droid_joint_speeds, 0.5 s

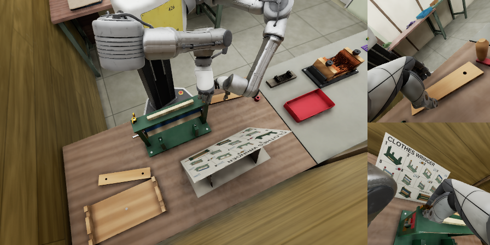R joints 115 42 -99 117 -99 91 -47, 501 -87 1066, 2 -4 -100, 79 -62 4, 3, tips 17 38 134, 17 67 135, 7 48 68, -11 46 60. L joints 90 35 -109 90 -60 84 34, 454 109 882, 0 0 -100, 89 -45 0, 66, tips 12 -10 134, 25 -93 136, 7 -92 136, -11 -93 131. Torso joints 728. Base. Camera 775 -413 1687, -36 26 -90, 65 75 -5

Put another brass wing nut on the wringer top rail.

[-0.01, 0.00, 0.00, 0.00, -0.01, 0.00, 0.01, 0.93, -0.001, -0.044, 0.014, -0.008, 0.043, 0.015, 0.000, 0.000, 0.000, 0.000, 0.000, 0.000, 0.00, 0.00, 0.00, 0.00, 0.00, 0.00, 0.00, 0.36, 0.000, 0.000, 0.000, 0.000, 0.000, 0.000, 0.000, 0.000, 0.000, 0.000, 0.000, 0.000, 0.000, 0.000, 0.000, 0.000]
